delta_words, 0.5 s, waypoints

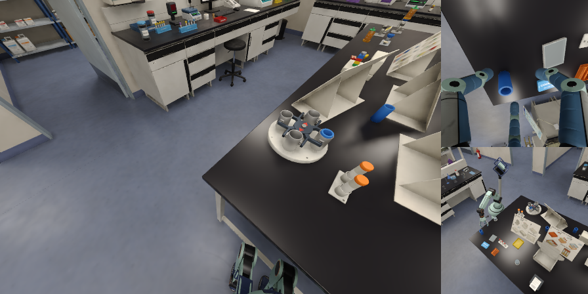R 751 387 -334, 24 97 -2, 96 -23 16, 81, tips 0 -48 146, 42 24 146, -42 25 147. Base. Head 23 53. Camera 549, 0 80 60, 100 0 0

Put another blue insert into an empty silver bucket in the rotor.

R right 42 down 26 near 72 tipaway 2 cw 7 tipleft 14 close 1t500500500i500500500m500500500 B500500500
